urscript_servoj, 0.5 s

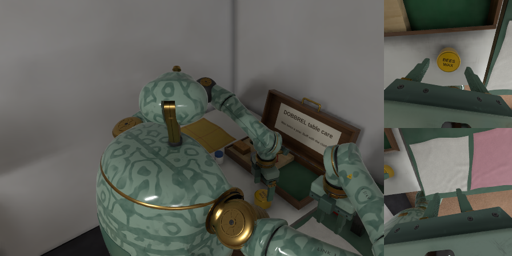R joints 141 81 -112 138 -114 122 -165, 314 -323 214, 0 -1 -100, 0 -100 1, 40. L joints 109 4 -110 99 123 -83 93, 404 -33 71, -1 1 -100, -38 -93 0, 86. Torso joints 300. Base. Camera -289 -575 923, 49 67 -56, 77 -63 -7
servoj([2.4613, 1.4154, -1.9589, 2.4154, -1.9819, 2.1326, -2.8718]) # right
rq_move(162) # right
servoj([1.9091, 0.0713, -1.9245, 1.7250, 2.1395, -1.4460, 1.6207]) # left
rq_move(56) # left
set_torso([0.300])
set_base([0.000, 0.000, 0.0000])

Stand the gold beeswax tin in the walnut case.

servoj([1.8324, 0.0523, -1.9640, 1.6968, 2.0456, -1.3993, 1.6112]) # left
set_base([0.000, 0.000, 0.0001])
